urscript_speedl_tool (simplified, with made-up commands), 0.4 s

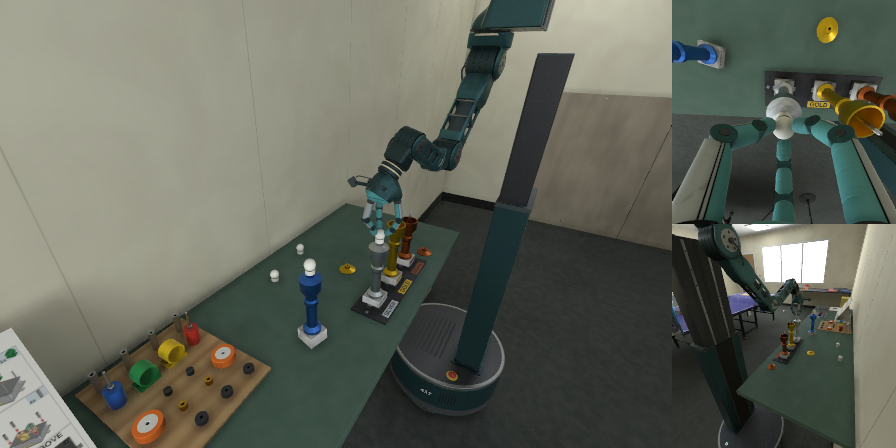R 125 425 772, -1 100 0, 86 1 51, 23, tips 0 -20 152, 17 10 153, -17 10 153. Base. Camera 697, 0 47 88, 100 -1 0

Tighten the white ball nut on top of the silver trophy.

speedl(in_tool([-0.001, 0.001, 0.023, 0.00, -0.01, 1.39]), a=5)
rq_move(215)
set_thumb([0.000, 0.003, 0.001])
set_index([0.000, 0.000, 0.000])
set_middle([0.000, 0.000, 0.000])
set_base([0.000, 0.000, 0.000])
